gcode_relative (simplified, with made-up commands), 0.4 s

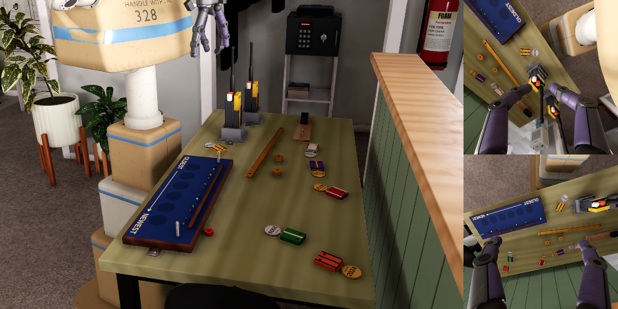R 341 -109 333, 0 0 -100, 0 100 0, 126, tips 0 -74 146, 0 74 147. L 239 54 292, 1 1 -100, -95 30 -1, 28, tips 0 23 146, 0 -22 147. Base. Camera 920 -1023 533, -45 79 -42, 87 50 1

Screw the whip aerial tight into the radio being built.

T1 G91 G1 X-0.1 Y-0.4 Z0.0
T2 G91 G1 X-4.7 Y-13.5 Z15.4 A0.0 B0.0 C0.0 S28.6
